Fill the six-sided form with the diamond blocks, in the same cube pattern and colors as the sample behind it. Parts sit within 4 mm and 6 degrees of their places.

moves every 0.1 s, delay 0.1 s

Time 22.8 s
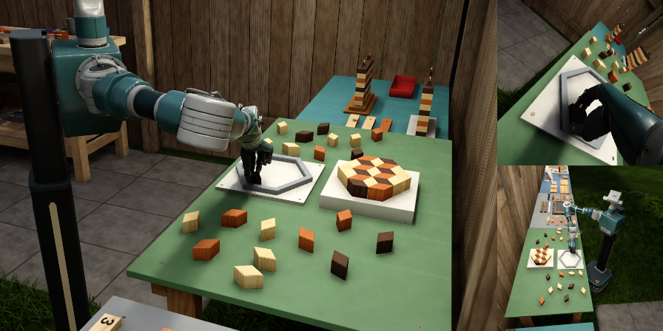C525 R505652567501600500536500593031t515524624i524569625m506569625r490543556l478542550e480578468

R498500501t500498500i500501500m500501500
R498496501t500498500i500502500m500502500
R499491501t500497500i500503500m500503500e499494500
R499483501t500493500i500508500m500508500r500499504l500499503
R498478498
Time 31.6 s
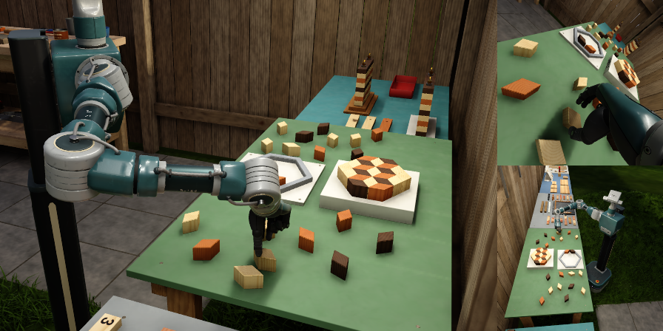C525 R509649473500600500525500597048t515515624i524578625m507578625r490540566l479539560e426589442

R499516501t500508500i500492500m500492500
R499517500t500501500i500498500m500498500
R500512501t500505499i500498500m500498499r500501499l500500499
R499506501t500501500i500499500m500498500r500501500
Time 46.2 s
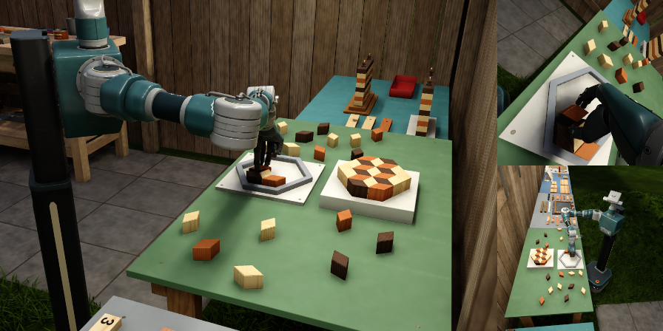C525 R511650576492597477535525590044t515517625i524576625m507576625r490541563l478540555e493585485

R497500494r500500502
Rl501500502
R500499503
R501497506r500499501e503495504
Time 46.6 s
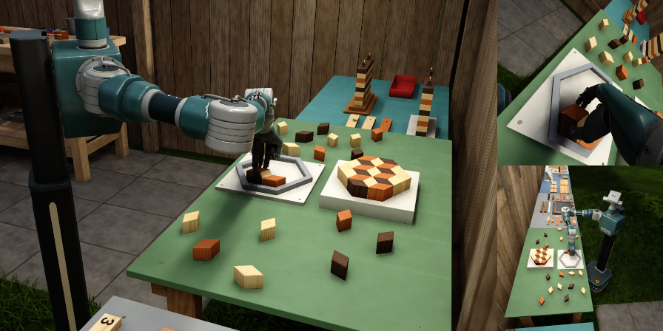C525 R510650573492597477535524590045t515517625i524577625m507577625r490541565l479539558e491585482

R501488506
R500480505
R499483503
hold
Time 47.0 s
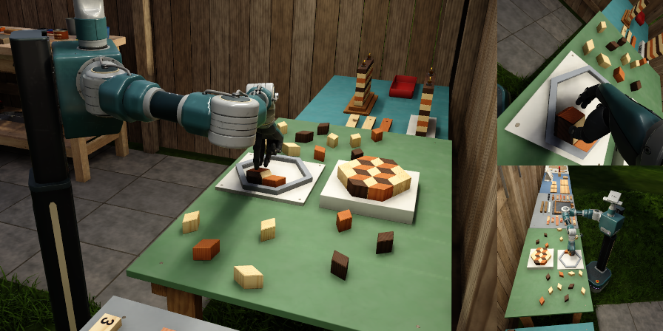C525 R511646575492597477535525590045t515517625i524576625m507577625r490540566l479539559e492583484

hold
hold
R500499509502503499500t500498500i500502500m500502500
R501497518504507498500
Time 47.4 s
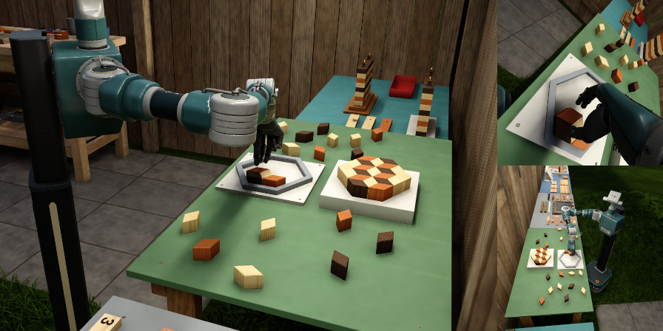C525 R511644575492597477535524590045t515517625i524576625m507577625r490540566l479539559e492582484

R502495531505512498500i500502500
R503494541507515497500
R504494552508519495500
R505494559508522494500
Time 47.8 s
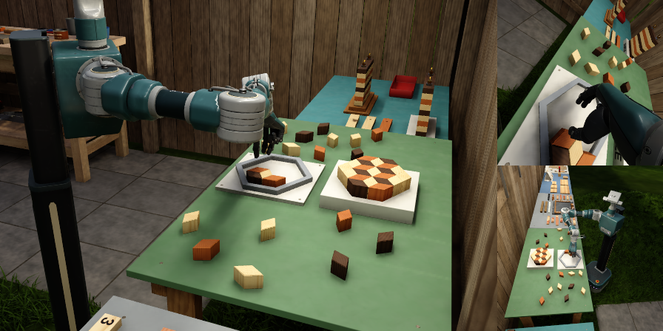C525 R513643589492599487551516584049t514515625i524579625m507579625r490540566l479539559e496583491

R504496564507523494500e517503559
R505500565506524494500
R505504564504524495500
R505509562503523496500
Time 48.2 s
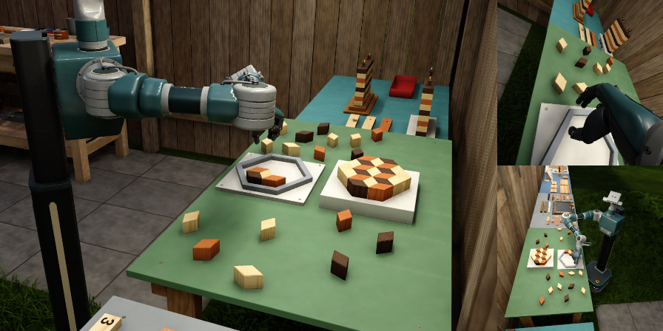C525 R516642615497600497576504564049t514515625i524579625m507579625r490540566l479539559e503585514

R504513554502520497500
R503515544501516497500e493510554
R502513532501512498500
R501509522500508499500
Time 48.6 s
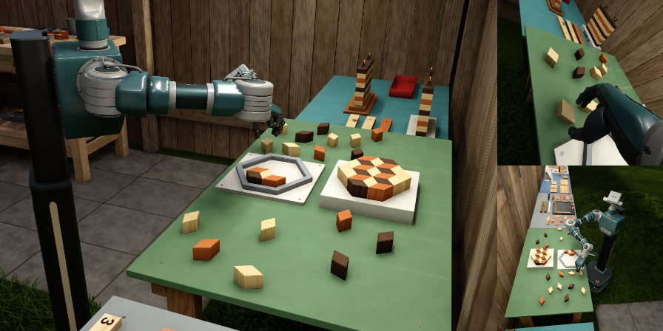C525 R518647636500600500590500543049t514515625i524579625m507579625r490540566l479539559e502589540

R500505511500505500500
hold
hold
hold
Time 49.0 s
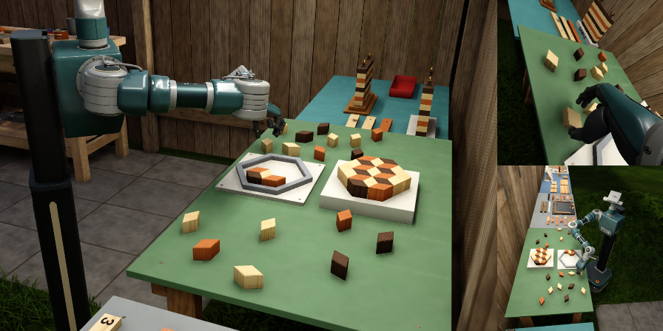C525 R518649640500600500593500537049t514515625i524579625m507579625r490540566l479539559e500591548

hold
R499508500500499500500t501504500i500497500m499497500
R498515499500498500500t501509500i500492500m499491500
R498517499t500502500i500499500m500499500
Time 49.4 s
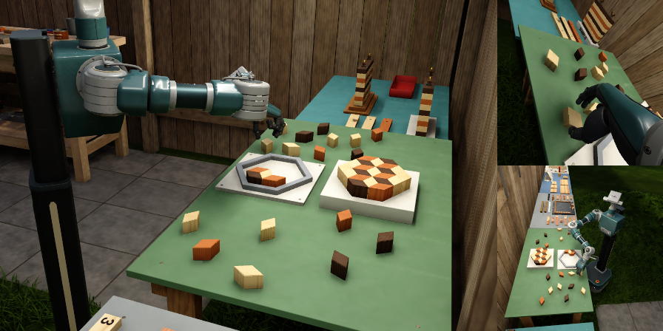C525 R518651640500600500593500538045t515517625i524577625m506577626r490540566l479539559e500591547

R499512500t500507499i500497500m500497499r500500499l500501499
R499507500t500504500i500496500m500495500r501500500l500500501
Rm500495500l500500501
Rt500503500i500495500m500495500
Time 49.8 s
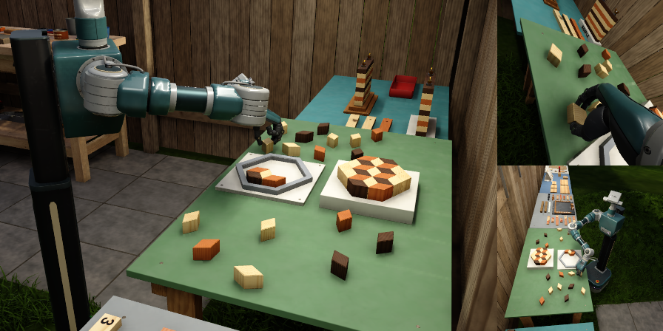C525 R518655640500600500592500539033t515524624i524572625m506571625r490540566l479539559e500594547

R499499500t500503499i500499500m500499499r499500500
R499496500t500508498i499498499m500498499r499501498l500501498
R499492501t501512497i499496499m500496498r500500497l501500497
R499484501r500500497l501500497e501490501
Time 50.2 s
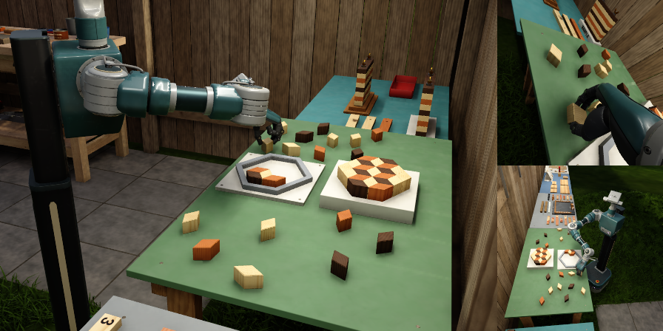C525 R518655639500600500592500539031t515525624i524571625m506571625r490540565l479539559e500594547

R498476499i500494499m500494498r500500497l501500497e502486499
R496470490500501499500r500500497e504484491
R493471478500502500500r500500497l500500498e506484481
R490473461500505500500r500500497l500500498
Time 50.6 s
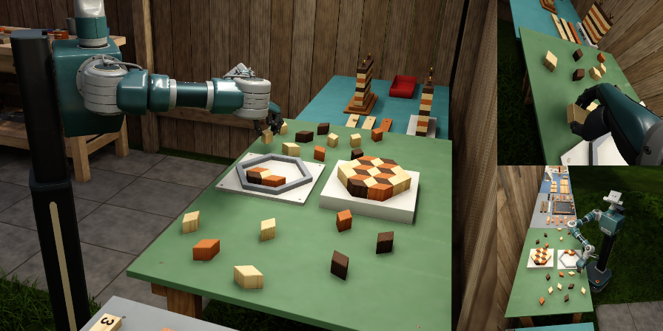C525 R517645637501600500593499538030t515525624i524570625m506570625r490540561l479539555e501589545

R487477446500507500500
R484485437500508500500r500501497l500501498
R484492434500508500500e501495444
R483500434499508500500e497498446
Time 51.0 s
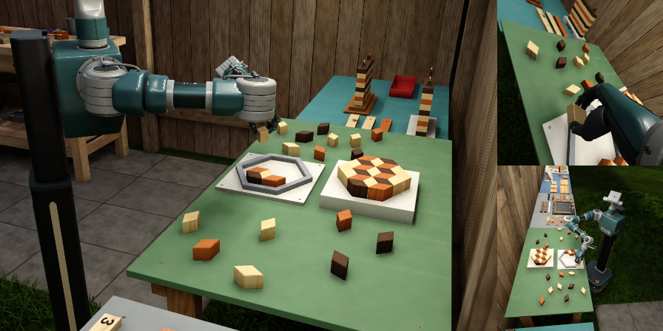C525 R512637615501600501596499529030t515525624i524570625m506570625r490540558l479540553e504585528

R484504436499508500500r499501499l500501499e493500448
R485508445499507501500e491504454
R488509455499506501500e491504461
R491511469499504501500r500502499l500501499
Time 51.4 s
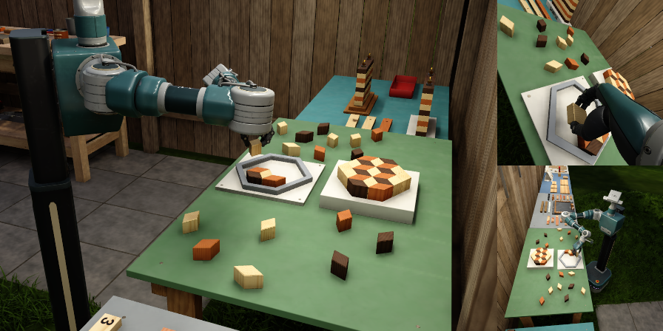C525 R506639591501600501598499519030t515525624i524570625m506570625r490541557l478541552e501585507

R494509481
R497505492499501500500
R498502498
hold
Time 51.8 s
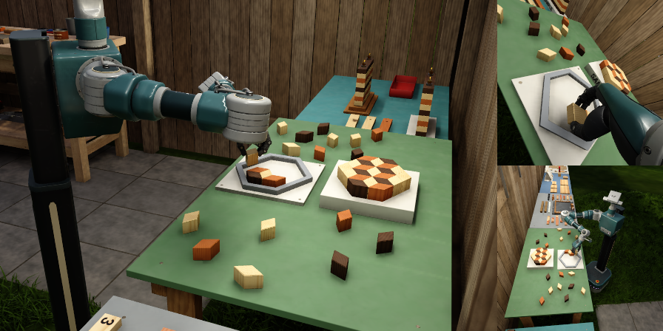C525 R505642583500600500599500516030t515525624i524570625m506570625r490543556l478542551e499586499

hold
R499508500500500501500
R498516499
R497521497500500501500
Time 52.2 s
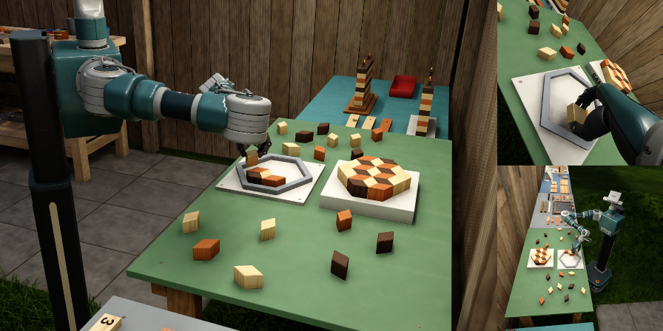C525 R505644583500600500599500516030t515525624i524570625m506570625r490543556l478542551e499587499

R497520496
R497517496
R497512497
R498506498
